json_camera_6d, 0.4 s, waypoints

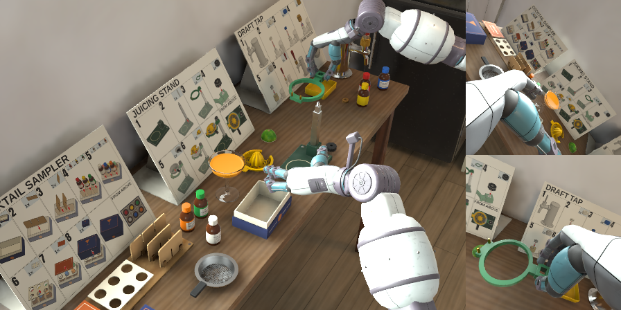R 286 -268 1936, -11 85 51, -79 -38 47, 24, tips 21 34 153, 34 79 154, 8 79 154. L 155 18 1449, -12 -31 94, 92 -39 -1, 119, tips 21 13 152, 30 -130 154, 6 -130 154. Base. Camera 1163, 0 -78 -63
{"right": {"position": [0.286, -0.268, 1.936], "rotation": [-0.598, 0.353, -0.719, -0.794, -0.384, 0.472], "gripper": 0.024, "thumb": [0.021, 0.034, 0.153], "index": [0.034, 0.079, 0.154], "middle": [0.008, 0.079, 0.154]}, "left": {"position": [0.155, 0.018, 1.449], "rotation": [-0.370, -0.868, -0.331, 0.922, -0.388, -0.012], "gripper": 0.119, "thumb": [0.021, 0.013, 0.152], "index": [0.030, -0.130, 0.154], "middle": [0.006, -0.130, 0.154]}, "base": [0.000, 0.000, 0.000]}

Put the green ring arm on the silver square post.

{"right": {"position": [0.271, -0.274, 1.796], "rotation": [-0.569, 0.350, -0.745, -0.814, -0.366, 0.450], "gripper": 0.010, "thumb": [0.023, 0.058, 0.146], "index": [0.032, 0.066, 0.150], "middle": [0.008, 0.071, 0.151]}, "left": {"position": [0.155, 0.018, 1.448], "rotation": [-0.370, -0.868, -0.331, 0.922, -0.388, -0.012], "gripper": 0.119, "thumb": [0.021, 0.013, 0.152], "index": [0.030, -0.130, 0.154], "middle": [0.006, -0.130, 0.154]}, "base": [0.000, 0.000, 0.000]}
